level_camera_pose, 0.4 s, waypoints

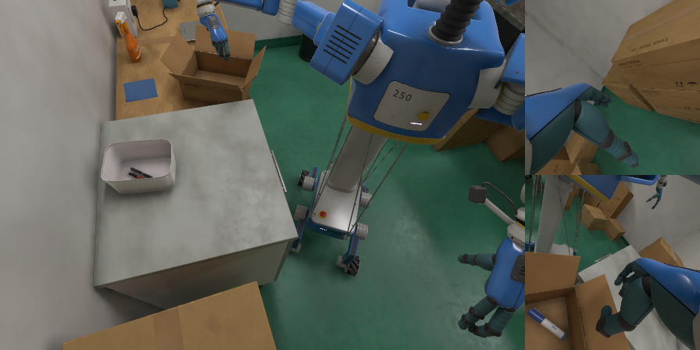R -130 668 918, 0 100 0, 48 0 -88, 30, tips 16 16 107, 16 78 108, 6 44 74. L 388 523 79, 0 100 0, 30 0 95, 96, tips 15 12 123, 21 -106 124, 4 -106 125. Base. Camera 1731, 3 86 51, 100 -4 0
R468667480500600500548500412030t500500500i500500500m500500500 L597631270500600500530500595096t500500500i500500500m500500500 B500500500

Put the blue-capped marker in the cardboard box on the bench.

Rt499500500i500501500
